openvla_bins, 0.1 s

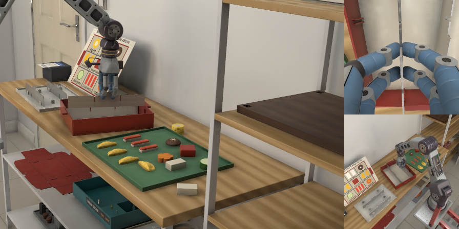R -245 -72 1901, -9 95 30, -36 -31 88, 0, tips 18 -6 145, 18 6 146, -18 6 146, -18 -6 146. Base. Camera 657, 4 -95 -31

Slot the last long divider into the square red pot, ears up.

129 131 129 128 129 127 0 128 128 128 128 128 128 128 128 128 128 128 128 128 128 128
